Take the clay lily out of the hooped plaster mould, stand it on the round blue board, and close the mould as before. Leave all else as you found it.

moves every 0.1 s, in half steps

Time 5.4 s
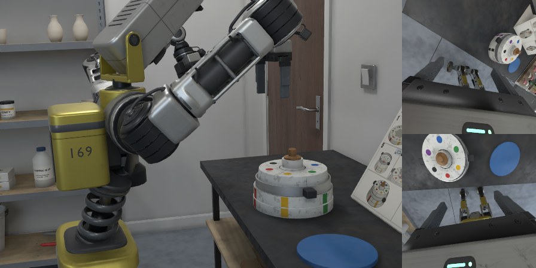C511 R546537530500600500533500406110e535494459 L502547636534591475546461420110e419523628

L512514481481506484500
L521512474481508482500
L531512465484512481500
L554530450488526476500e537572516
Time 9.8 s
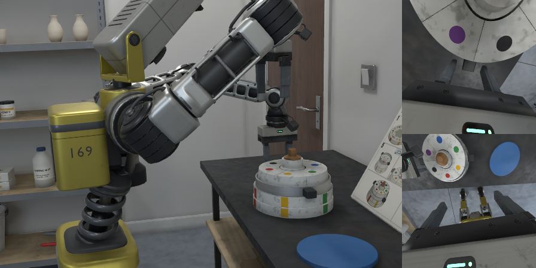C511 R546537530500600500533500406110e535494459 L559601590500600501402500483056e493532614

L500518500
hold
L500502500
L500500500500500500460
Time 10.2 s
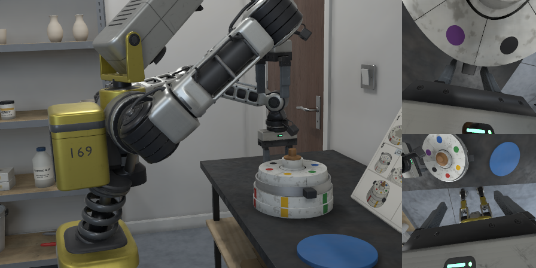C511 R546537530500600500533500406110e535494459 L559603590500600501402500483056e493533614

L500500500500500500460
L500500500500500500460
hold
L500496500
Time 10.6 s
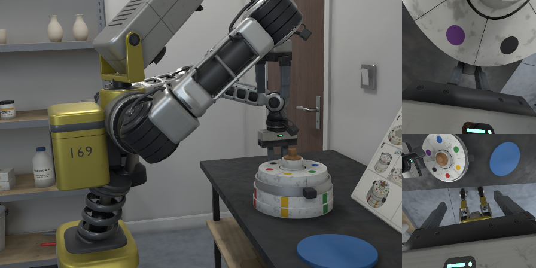C511 R546537530500600500533500406110e535494459 L559603590500600501402500483027e493533614

L500484500
L501464498
L501438498e494466498
R500502500500500500470 L497420503
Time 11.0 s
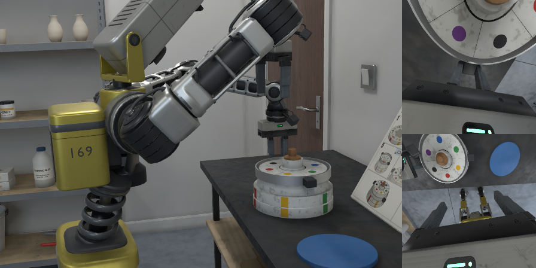C511 R546537530500600500533500406109e535494459 L559593590500600501401500483027e492529614

R503510508500506500500 L484414524498490499500
R511520517500512500500 L471420551498480499500
R518536531500520500500 L462434571498474499500
R524550542500528500500 L455450581497470501500e442482533
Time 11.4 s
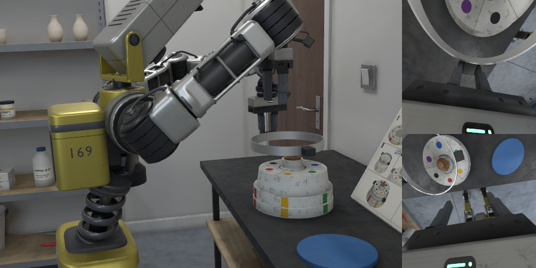C511 R549543535500600500521500402080e536496463 L552577602501600501405501468027e484522619

R529558548500532500500 L451470588497468501500e439490534
R529560548500532500500 L450486590500468500500e439502534
R529560548501532498500 L449504592500468500500e440512532
R530560548501534498500 L450522590498466499500e442518529
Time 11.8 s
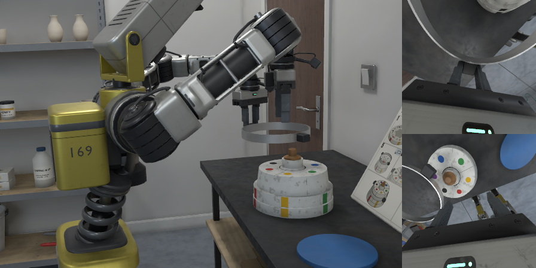C511 R556556546500600500496500400080e538501474 L541576622500600501417501445027e470522626

R530560550500534500500 L451536588498468499500
R528560550500532500500 L455548583500470500500
R527556545501532498500 L456556579500470500500
R526552543501530498500 L457560576500472500500
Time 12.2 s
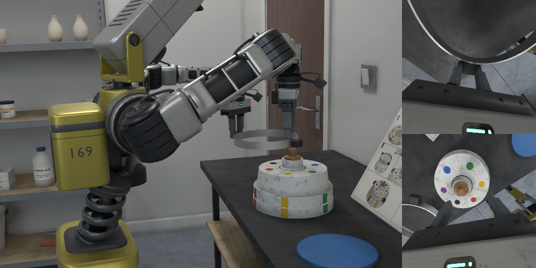C511 R562569556500600500471499404080e538511487 L531587641500600501432500426027e460528631

R520540531501522498500 L457562576500474500500
R512526520501514498500 L459562576499472497500e473524509
R507510509 L457562576499472497500e480522507
L458562574501474498500e487522506
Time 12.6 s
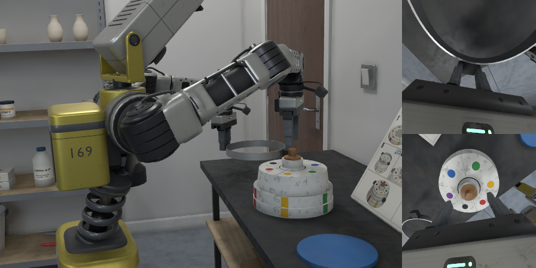C511 R564574560500600500462500407080e537516493 L521602658500600500450500414027e455534633

L461560573501474498500e494524504
L462556569500474500500e502524501
R500500500 L471542553500480500500e506520500
L482526534501488498500e506510500
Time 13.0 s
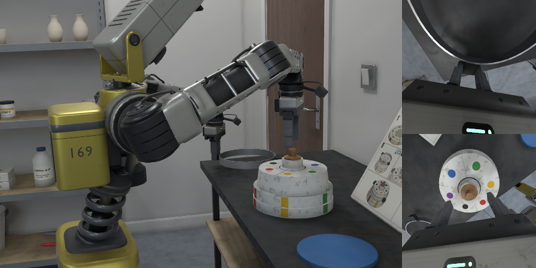C511 R564574560501600500462500407080e537516493 L514613672500600500465500406027e455539633

L492512516
hold
hold
hold
hold
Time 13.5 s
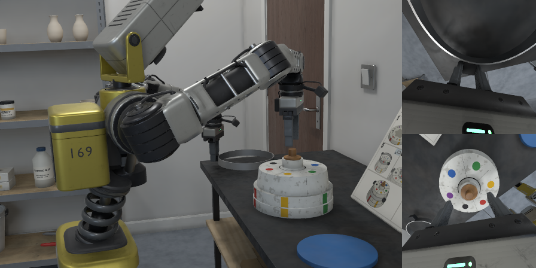C511 R564574560501600500463500407080e537516493 L513614673500600501466501406027e455540633

R500518500 L500504500
R501538498 L503510499
R501550498 L503514499
R501552498501502503500 L501514498499500497500
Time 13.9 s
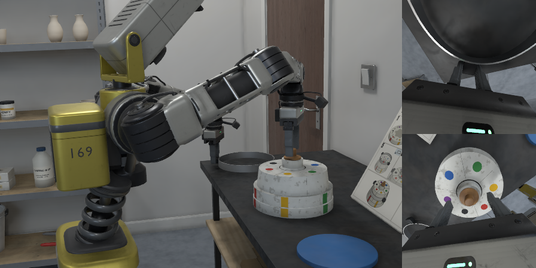C511 R564583560500600500462500407080e538519493 L513616673500600501466500406027e456541633

R498548499 L500512500
R500538500500500500500 L500510500
R500526500 L500508500
R500518500e499502502 L500506500
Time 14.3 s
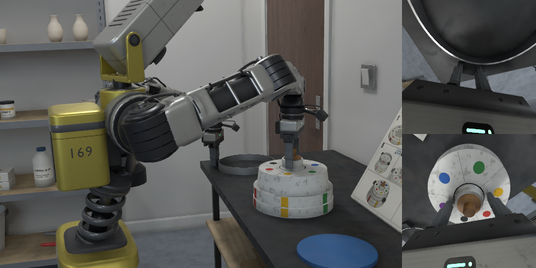C511 R564590560500600500462500408080e540523493 L513619673501600500466501406027e456542633

hold
hold
hold
R500500500500500500464 L500502500499500502529
hold
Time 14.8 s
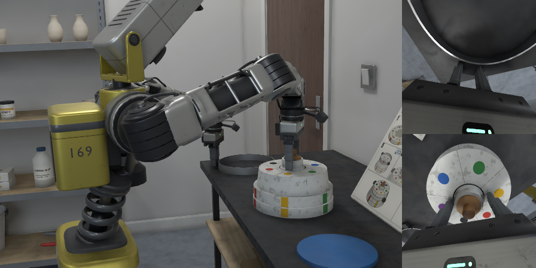C511 R564591560500600500462500407072e540523493 L513619673500600500466500406029e457542633

hold
hold
R500496500 L500486500
R500484500 L501458498
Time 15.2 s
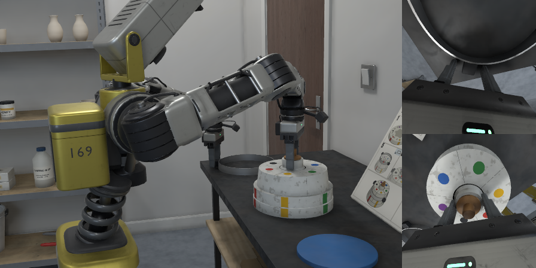C511 R564591560499600500462500407057e540523493 L513618673500600500466500406056e457541633

R500470500 L507442481501494498500
R500462500 L520444450500484500500
R504462484 L530454424500476500500
R511468455 L538464409500472500500
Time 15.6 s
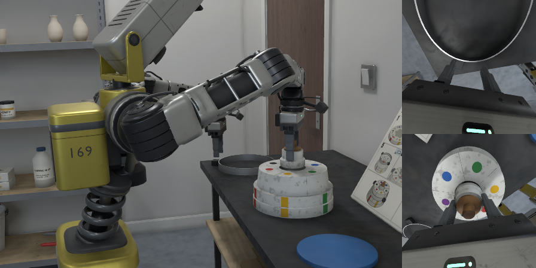C511 R565583559500600500462500407057e539519492 L517606663500600500476501403056e452537634

R516478427 L538470403500470500527e503478497
R520490409 L539470401500468500500e515474495
R523498404500498500500 L539470401498468499500
R521500403 L539472401498470499500
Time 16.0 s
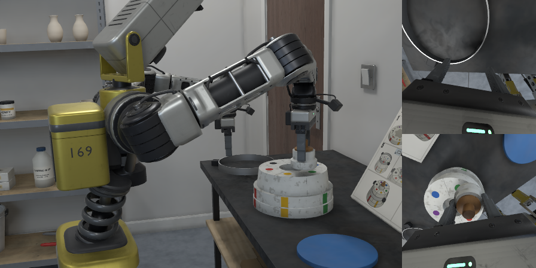C511 R569581540500600501463501407057e545513473 L526599641500600501500501400083e455532633

R508508409e507482417 L540470404498470499500
R489524418 L540470404497470501500
R477546437 L538472403497470501500e548474482
R473572459 L539474401498468499500e549472478
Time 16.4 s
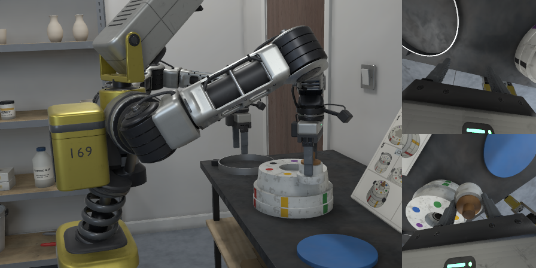C511 R568586522500600500463501407056e546511456 L534593619500600500523500403083e464528630

R474588473 L540476402500468500500e553474474
R476590478 L540480402500470500500e559478469
R481574482 L541486400498470499500e561482466
R485550488 L539492399498468499500e564482458
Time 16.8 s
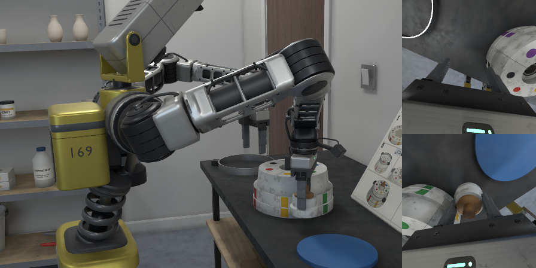C511 R563605517500600500463500407056e549517454 L543588597500600500545500411083e477522623

R491528494e507520494 L539496401500468500500e563484454
L538498403498470499500e563488449
L533500416498474499500
R500498500 L523500440501482498500
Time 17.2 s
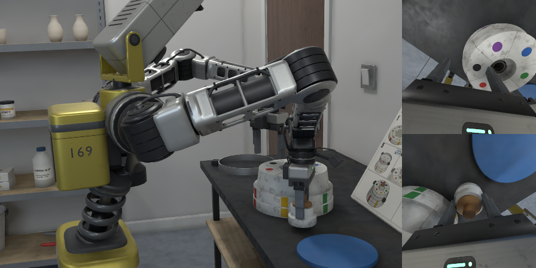C511 R562609516500600500463500407057e550520454 L552588576500600500564500423083e491520612

L513500466501490498500
L504500489498496499500
hold
hold
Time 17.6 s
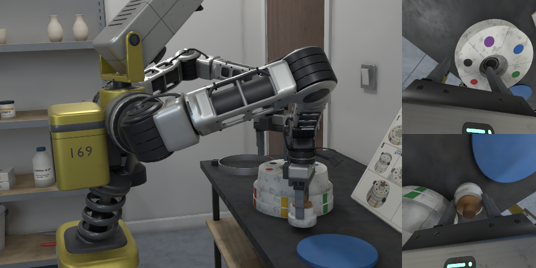C511 R561609516500600500463500407057e550520454 L553588572500600500568500427083e493520610

hold
hold
L500500500
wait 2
R500508500 L500514500
R500516500 L500526500
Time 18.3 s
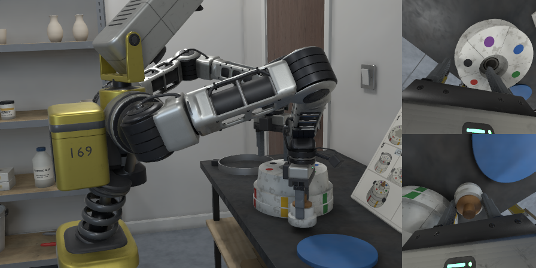C511 R561610516500600500463500407056e550520454 L553589572500600500568500426083e493520610

R500518500 L500532500
R500516500 L500530500
R500512500 L500524500
R500508500 L500516500
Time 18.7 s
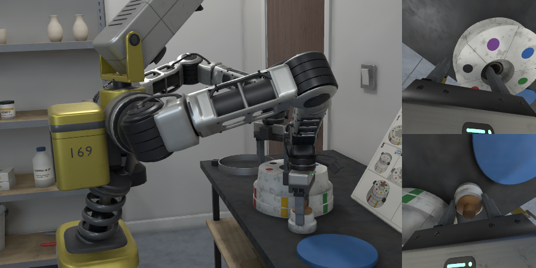C511 R562613516500600500463500407056e550522455 L553595572500600500568500426083e494523610

R500504500
hold
R500504500500498500524 L500500500500500500465
hold
